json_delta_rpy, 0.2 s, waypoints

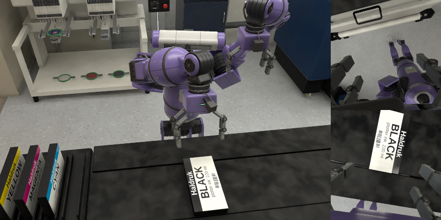R 654 -81 107, 34 0 -94, 0 -100 0, 128. L 384 150 176, 0 0 -100, 0 -100 0, 128. Camera 1293 -263 788, -76 9 -64, 12 99 -1

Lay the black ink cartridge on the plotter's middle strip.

{"right": {"position": {"x": -6.4, "y": -0.3, "z": 9.7}, "rotation": {"roll": 0.0, "pitch": 0.3, "yaw": 0.0}}, "left": {"position": {"x": 1.1, "y": 0.0, "z": -0.4}}}
